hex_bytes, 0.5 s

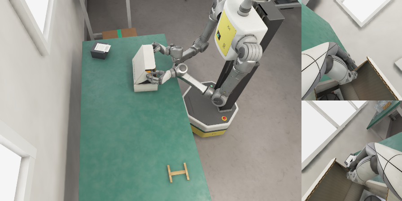R -20 1134 1164, -90 9 -43, -44 0 90, 2, tips 17 41 134, 26 59 137, 7 59 135, -11 55 131. L 1 1134 935, -96 9 27, 27 0 96, 3, tips 17 -41 134, 25 -60 136, 8 -61 137, -11 -55 131. Base. Camera 1296, 1 84 54, 100 -1 0

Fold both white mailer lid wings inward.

68E7C877D800800800FFF80B8057F780080080080080F80980080080069483D77F800800800FFF80080180C8008008008017F48067FD8187F2800800800
